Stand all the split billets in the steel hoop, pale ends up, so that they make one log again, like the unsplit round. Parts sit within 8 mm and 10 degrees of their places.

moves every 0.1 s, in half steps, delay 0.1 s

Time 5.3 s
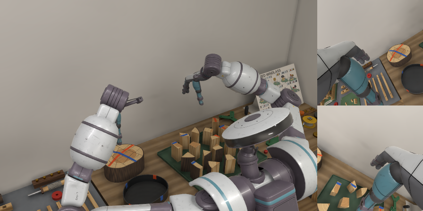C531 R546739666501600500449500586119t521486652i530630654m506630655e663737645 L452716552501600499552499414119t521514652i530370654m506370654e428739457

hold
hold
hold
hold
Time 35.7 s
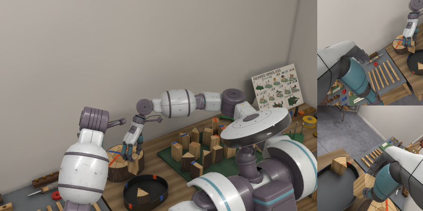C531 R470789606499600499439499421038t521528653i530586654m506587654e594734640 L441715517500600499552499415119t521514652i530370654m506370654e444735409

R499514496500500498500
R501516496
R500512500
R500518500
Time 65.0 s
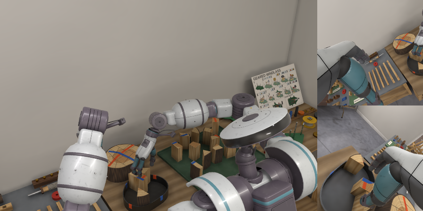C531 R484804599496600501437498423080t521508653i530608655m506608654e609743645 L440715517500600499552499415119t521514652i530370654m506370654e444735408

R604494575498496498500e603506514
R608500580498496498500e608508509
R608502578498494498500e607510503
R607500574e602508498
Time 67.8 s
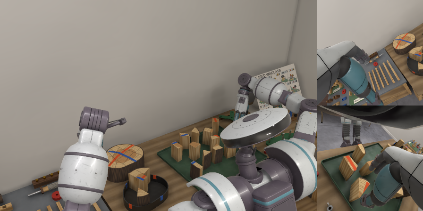C531 R623803697500600498454498411080t521508653i530608655m506608654e692745634 L440715517500600499552499415119t521514652i530370654m506370654e444735409

hold
R500522500
R502542500
R502554500500498500500
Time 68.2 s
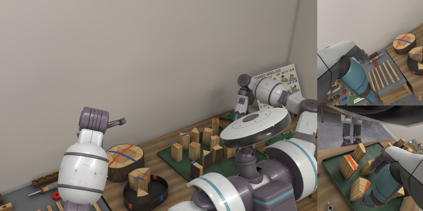C531 R623806697500600498454499411080t521508653i530608655m506608654e691746634 L440715517500600499552499415119t521514652i530370654m506370654e444735409

R500550502
R500544500
R500532500
R500516500
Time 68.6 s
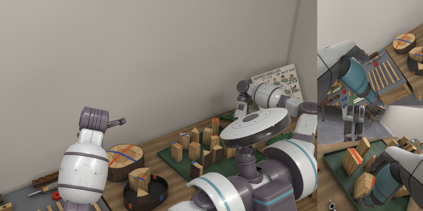C531 R623815697500600498454498411080t521508653i530608655m506608654e691750634 L440715517500600499552499415119t521514652i530370654m506370654e444735409

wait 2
Rt500503500i500499500m499498500
Rt500507500i500495500m499495500
hold
Rt500505500i500495500m500495500
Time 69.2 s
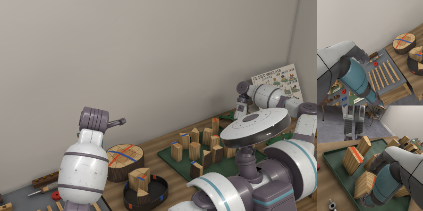C531 R623817697500600498454499411076t521510653i530607655m506607654e691750634 L440715517500600499552499415119t521514652i530370654m506370654e444735409

Rt500504500i500495500m500495500
Rt500504500i500495500m500495500
Ri500495500m500495500
Rt501500500i500499500m501500500
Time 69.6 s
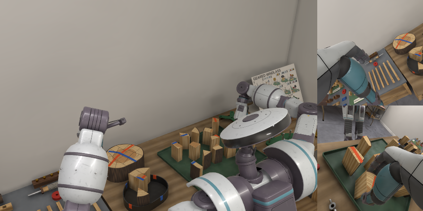C531 R623817697500600498454499411065t521515653i530600655m505600654e691750634 L440715517500600499552499415119t521514652i530370654m506370654e444735409

Rt500507500i500496500m500499500
Rt501514499i500492499m500497499
R500496500t501519498i500489499m500495499
R500466500t501517498m500494499e505482497
R500428500t501518498i500488499m500493499e504470499
R500390500e504460499
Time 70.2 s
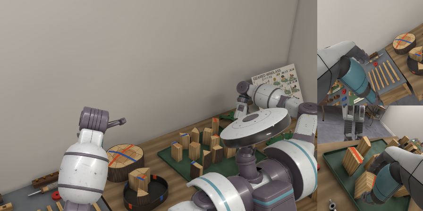C531 R623815697500600498454499411062t521517653i530599655m506600654e691749634 L440715517500600499552499415119t521514652i530370654m506370654e444735409

R495376495e502462498
R472384477e500466500
R445410454e500474500
R419450433500498500500e498486502
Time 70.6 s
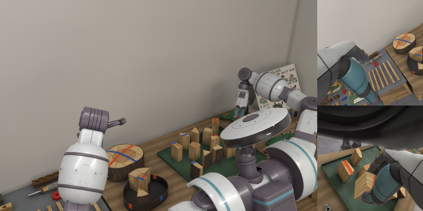C531 R621791696500600499454499411062t521517653i530599655m506599654e692742634 L440715517500600499552499415119t521514652i530370654m506370654e444735409

R403482420e493498505
R393496414e486500508
R394500412498498502500e480502511
R394500412e473500514
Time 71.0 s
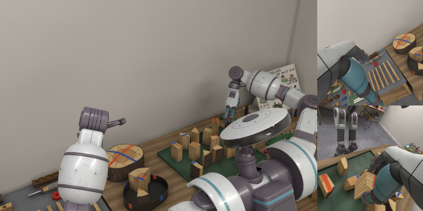C531 R605784683501600499455500411062t521517653i530599655m506599654e691740634 L440715517500600499552499415119t521514652i530370654m506370654e443736409

R394502412498498502500e467500516
R393502414e460502519
R391502414500498502500e451500522
R391502414e445498523
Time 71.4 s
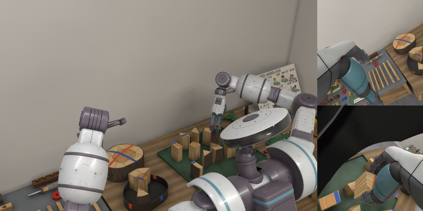C531 R581784662501600499456500410062t521517653i530599655m506599654e684739638 L440715517500600499552499415119t521514652i530370654m506370654e443736409

R392500412e441498522
R394502412498498502500e435502523
R394500412e425498523
R392502412498498502500e419496522
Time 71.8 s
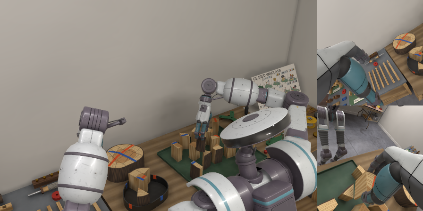C531 R559784645501600500457500410062t521517653i530599655m506599654e671739642 L440715517500600499552499415119t521514652i530370654m506370654e444735409

R391500414e415492519
R391502414500498502500e407498518
R391500414e402500515
R392502412499498504500e399496510
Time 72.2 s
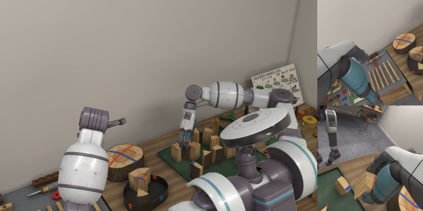C531 R537784627501600499458500409062t521517653i530599655m506599654e653737646 L440715517500600499552499415119t521514652i530370654m506370654e444735409

R392502412e393496505
R392500412500498502500e388496500
R394502412498498502500e389492494
R392504412e386496490
